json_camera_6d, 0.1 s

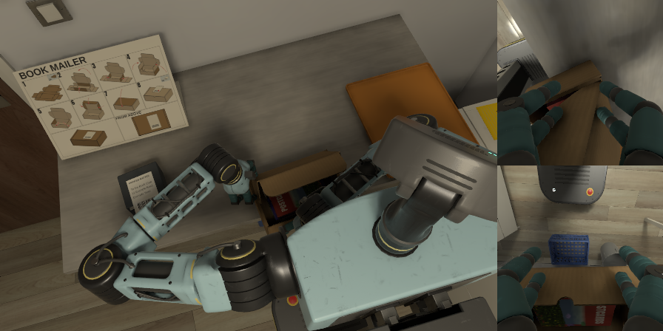R 158 174 1068, 5 32 95, -95 32 -5, 92, tips 18 -54 132, 19 54 131, -19 54 132, -19 -54 131. L -3 54 1067, 29 26 92, 4 -96 26, 44, tips 18 30 131, 19 -30 131, -19 -30 131, -19 30 131. Base. Camera 1977, -9 -43 -90
{"right": {"position": [0.158, 0.174, 1.068], "rotation": [0.321, 0.891, -0.320, -0.946, 0.321, -0.054], "gripper": 0.092, "thumb": [0.018, -0.054, 0.132], "index": [0.019, 0.054, 0.131], "middle": [-0.019, 0.054, 0.132], "ring": [-0.019, -0.054, 0.131]}, "left": {"position": [-0.003, 0.054, 1.067], "rotation": [-0.958, 0.039, 0.286, 0.039, -0.964, 0.264], "gripper": 0.044, "thumb": [0.018, 0.030, 0.131], "index": [0.019, -0.030, 0.131], "middle": [-0.019, -0.030, 0.131], "ring": [-0.019, 0.030, 0.131]}, "base": [0.000, 0.000, 0.000]}

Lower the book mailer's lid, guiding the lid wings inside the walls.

{"right": {"position": [0.153, 0.172, 1.069], "rotation": [0.316, 0.896, -0.311, -0.948, 0.313, -0.058], "gripper": 0.092, "thumb": [0.018, -0.054, 0.131], "index": [0.019, 0.054, 0.131], "middle": [-0.019, 0.054, 0.131], "ring": [-0.019, -0.053, 0.131]}, "left": {"position": [-0.003, 0.054, 1.067], "rotation": [-0.958, 0.037, 0.284, 0.042, -0.963, 0.268], "gripper": 0.044, "thumb": [0.019, 0.030, 0.131], "index": [0.019, -0.031, 0.131], "middle": [-0.019, -0.029, 0.132], "ring": [-0.019, 0.022, 0.130]}, "base": [0.000, 0.000, 0.000]}
